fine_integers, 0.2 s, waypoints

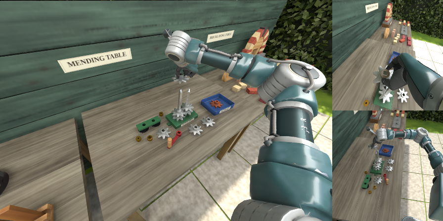R 628 -329 296, 45 6 -89, 13 -99 0, 14, tips 15 26 124, 16 64 125, 7 45 63, -10 43 56, -22 42 51. Base. Head -23 42. Camera 131 -37 575, 68 -28 -68, -39 -92 0
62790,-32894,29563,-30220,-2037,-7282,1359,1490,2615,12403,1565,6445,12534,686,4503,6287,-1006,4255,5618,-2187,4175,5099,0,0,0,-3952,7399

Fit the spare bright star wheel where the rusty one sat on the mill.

62951,-32990,29516,-30218,-2038,-7289,7,1989,5915,11003,2118,3139,11026,685,4514,6292,-1018,4280,5613,-2150,4178,5094,-1169,626,-12,-3957,7398
